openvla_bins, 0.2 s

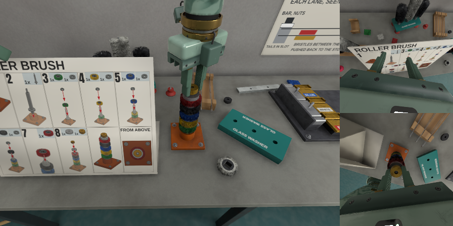R 54 -61 367, 0 69 72, 81 -42 40, 28. L -316 -109 265, 16 22 96, 96 20 -20, 55. Base. Head 0 46. Camera 418, 0 -70 -72

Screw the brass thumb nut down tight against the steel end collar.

129 128 128 128 183 186 55 128 128 128 128 128 128 128 128 128 128 128 128
